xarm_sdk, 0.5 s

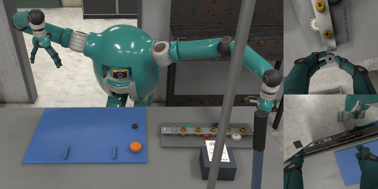R 301 -319 211, 0 0 -100, 0 100 0, 126, tips 0 -75 146, 12 74 147, -12 74 147. L 362 721 77, 0 0 -100, -100 3 0, 18, tips 0 18 145, 12 -18 146, -12 -16 146. Base. Camera 1439 471 902, -80 -21 -56, -25 97 0
right.set_servo_cartesian([300.9, -319.1, 210.8, -179.9, 0.2, -180.0])
right.set_gripper_position(850)
right.move_thumb(0.0, -74.9, 145.6)
right.move_index(11.5, 73.7, 146.7)
right.move_middle(-11.5, 73.7, 146.7)
left.set_servo_cartesian([361.7, 721.4, 77.3, 179.7, 0.1, -91.7])
left.set_gripper_position(124)
left.move_thumb(0.0, 18.1, 145.4)
left.move_index(11.5, -18.4, 146.5)
left.move_middle(-11.5, -16.4, 146.3)
base.move(0.0, 0.0, 0.0)

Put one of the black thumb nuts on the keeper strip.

right.set_servo_cartesian([300.8, -319.2, 210.8, -179.9, 0.2, -180.0])
right.move_index(11.5, 73.6, 146.8)
right.move_middle(-11.5, 73.6, 146.8)
left.set_servo_cartesian([360.8, 708.1, 77.1, 179.8, 0.1, -91.7])
left.set_gripper_position(19)
left.move_thumb(0.0, 12.6, 143.7)
left.move_index(11.5, -13.3, 145.1)
left.move_middle(-11.5, -13.3, 145.3)
